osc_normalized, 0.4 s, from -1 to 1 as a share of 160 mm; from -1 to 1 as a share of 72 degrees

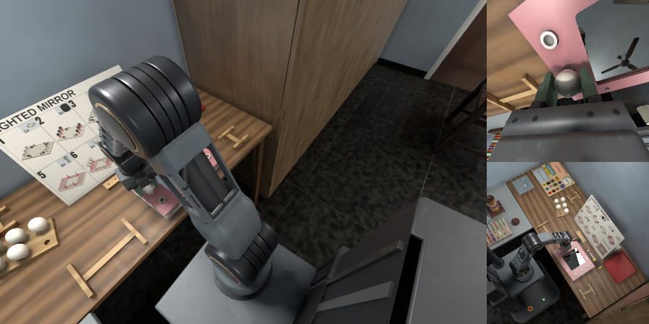R 441 -11 856, -1 1 -100, -27 -96 0, 40. Base. Head -55 53. Camera -17 106 1454, 35 -50 -80, -82 -57 0

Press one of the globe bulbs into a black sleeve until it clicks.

[0.001, 0.000, -0.074, 0.000, 0.000, 0.000, 0.29, 0.000, 0.000, 0.000, 0.000, 0.000]
